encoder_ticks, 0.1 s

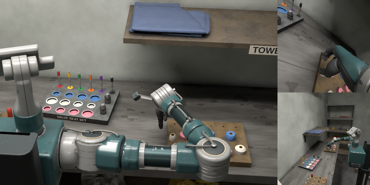R joints 74 98 -72 126 67 -60 44, 439 -377 92, 3 0 -100, 99 -16 3, 34, tips 15 22 124, 23 72 126, 6 71 126, -10 40 66, -22 39 59. Torso joints 591. Base. Camera -797 -336 1058, 83 3 -56, 5 -100 2
2888,3161,1224,3479,2806,1363,2553,34,15,22,124,23,72,126,6,71,126,-10,40,66,-22,39,59,591,0,0,2048

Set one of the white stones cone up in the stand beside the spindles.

2875,3223,1214,3466,2825,1405,2525,35,15,22,124,23,72,126,6,71,126,-10,40,65,-22,40,59,591,0,0,2048
